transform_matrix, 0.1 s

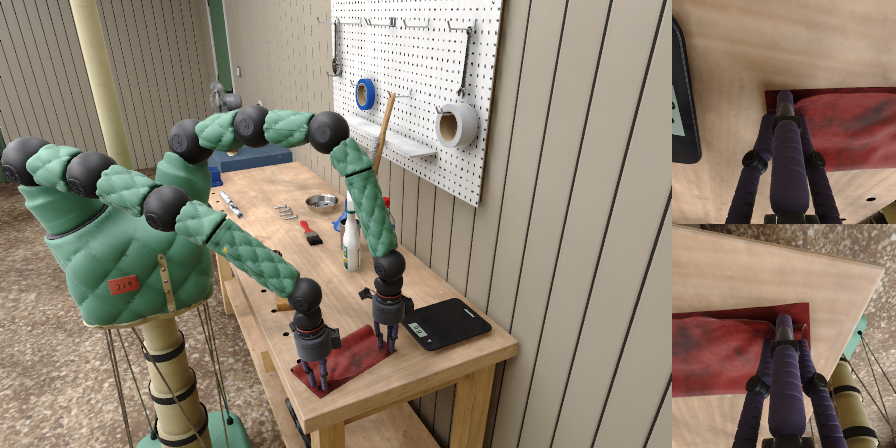R 475 349 22, 6 8 -99, 66 -75 -2, 23. L 428 558 21, 0 0 -100, 67 -75 0, 22. Camera 1256 78 832, -83 35 -43, 40 92 -3
right matrix: 0.747 0.662 0.060 0.475 0.658 -0.749 0.082 0.349 0.099 -0.022 -0.995 0.022; gripper: 0.023
left matrix: 0.746 0.666 -0.001 0.428 0.666 -0.746 -0.003 0.558 -0.002 0.002 -1.000 0.021; gripper: 0.022

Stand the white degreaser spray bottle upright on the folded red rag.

right matrix: 0.746 0.663 0.062 0.474 0.658 -0.749 0.083 0.349 0.101 -0.021 -0.995 0.030
left matrix: 0.746 0.666 0.000 0.426 0.666 -0.746 -0.001 0.557 0.000 0.001 -1.000 0.029
